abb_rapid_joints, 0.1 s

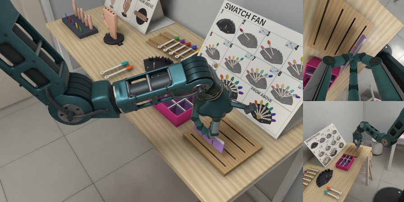R joints 45 18 86 20 -69 149, 432 -301 877, 0 0 -100, -97 25 0, 0, tips 0 -10 152, 6 3 151, -6 3 152. Torso joints 758. Base. Camera -47 -508 1474, 55 47 -69, 62 -78 -4
MoveAbsJ [44.8,18.0,86.0,19.9,-69.2,148.6], vmax, fine, tool0;
g_MoveTo 0.0;
Set_thumb [0.0,-10.4,152.4];
Set_index [5.7,3.3,151.5];
Set_middle [-5.8,3.4,151.6];
Set_torso [758.4];
Set_base [0.0,0.0,0.0];

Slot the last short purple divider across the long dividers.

MoveAbsJ [42.9,18.4,89.0,23.2,-74.7,143.5], vmax, fine, tool0;
g_MoveTo 15.0;
Set_thumb [0.0,9.7,140.7];
Set_index [-16.9,-9.4,134.5];
Set_middle [16.3,-9.2,134.0];
